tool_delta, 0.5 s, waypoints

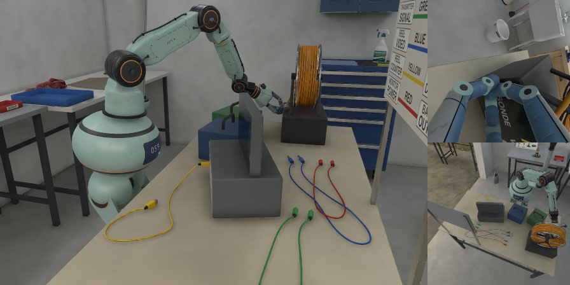R 329 411 1609, 84 53 14, 41 -43 -81, 4, tips 0 -8 147, -7 0 139, -13 -7 146. Base. Camera 493, 0 34 94, 100 0 0

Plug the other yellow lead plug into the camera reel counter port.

R511504523497499502496t500507497i506499504m515506497 B500500500
